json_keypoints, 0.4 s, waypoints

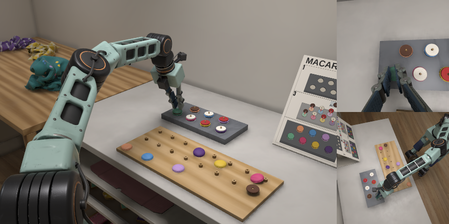R 809 169 863, 43 0 -90, -2 -100 -1, 13. Camera -259 -383 1421, 78 43 -44, 47 -88 -3
{"arm": {"points": [757.9, 169.3, 971.8, 809.7, 185.4, 863.5, 809.0, 152.4, 863.3]}}

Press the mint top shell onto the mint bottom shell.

{"arm": {"points": [757.5, 170.8, 982.6, 806.9, 186.5, 873.2, 806.2, 153.4, 873.1]}}
